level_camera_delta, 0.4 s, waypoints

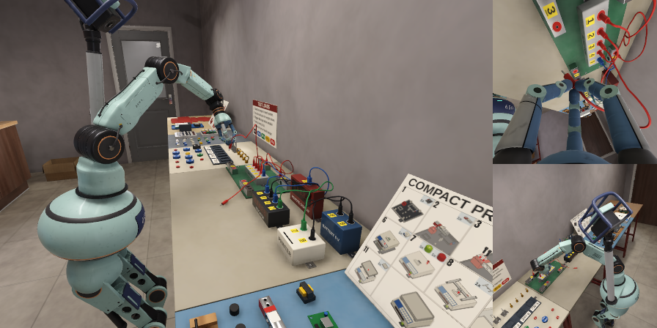R -87 312 1250, 34 82 -45, 74 -53 -41, 5, tips 0 -13 146, 9 3 145, -8 4 146. Base. Camera 499, 0 33 94, 100 1 0

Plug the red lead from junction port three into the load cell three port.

R509557538501512474495t500500500i491498496m509498496 B500500500
